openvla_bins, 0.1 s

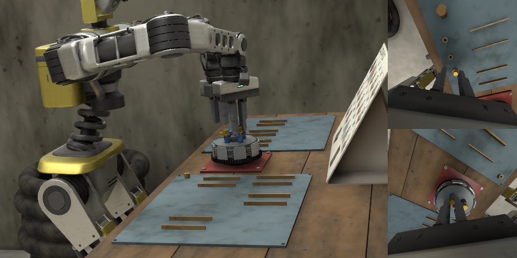R 116 -8 1661, 10 97 22, -90 18 -40, 12. L 82 -29 1949, 10 97 22, 68 9 -72, 28. Base. Camera 471, -10 -97 -22

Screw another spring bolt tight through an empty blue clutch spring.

128 128 128 128 128 128 18 128 128 128 128 128 128 64 128 128 128
